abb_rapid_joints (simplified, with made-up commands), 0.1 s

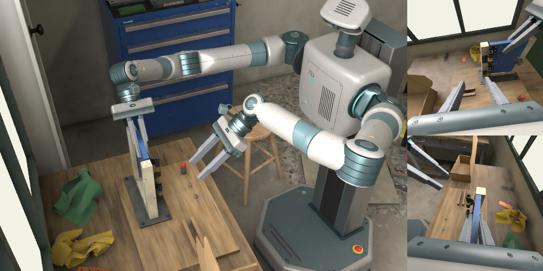R joints 87 18 -55 55 -84 87 -43, 802 -45 236, 11 65 -75, 99 -17 0, 16. L joints 113 35 -99 119 -118 75 82, 685 108 243, 72 -10 -69, -14 -99 0, 61. Torso joints 635. Base. Camera 1151 1019 1274, -35 -66 -66, -88 48 -1
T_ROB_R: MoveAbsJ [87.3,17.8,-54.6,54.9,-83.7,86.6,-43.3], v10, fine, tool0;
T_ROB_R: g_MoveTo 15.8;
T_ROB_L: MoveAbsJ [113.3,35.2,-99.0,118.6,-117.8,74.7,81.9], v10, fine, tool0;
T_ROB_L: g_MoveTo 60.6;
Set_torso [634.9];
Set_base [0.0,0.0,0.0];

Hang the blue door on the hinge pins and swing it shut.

T_ROB_R: MoveAbsJ [86.8,17.9,-54.8,55.1,-83.9,86.3,-43.4], v20, fine, tool0;
T_ROB_R: g_MoveTo 0.0;
